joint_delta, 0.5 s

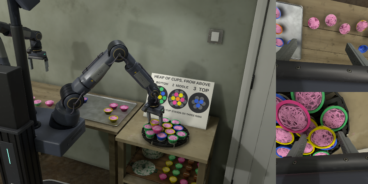R joints 48 29 -12 95 4 33 -44, 324 -592 823, 16 -5 -99, 32 95 0, 70. L joints -4 10 0 102 -21 70 12, 410 251 1031, 0 0 -100, 0 100 0, 110. Torso joints 495. Base. Camera -1058 -902 1644, 87 27 -41, 30 -95 2

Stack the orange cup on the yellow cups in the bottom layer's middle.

R490482495502494516508500
